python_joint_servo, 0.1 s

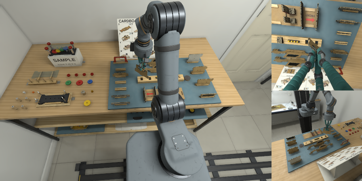R joints -11 1 26 104 -16 55 -52, 584 88 158, 6 -1 -100, -74 67 -5, 9. Torso joints 774. Base. Camera 9 164 775, 54 -3 -84, -6 -100 0
arm.servo_j([-0.194, 0.025, 0.451, 1.815, -0.277, 0.958, -0.906])
arm.gripper.move(0.009)
torso.move(0.774)
base.move(0.000, 0.000, 0.000)

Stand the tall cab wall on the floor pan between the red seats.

arm.servo_j([-0.151, 0.089, 0.345, 1.964, -0.259, 0.936, -0.796])
arm.gripper.move(0.007)
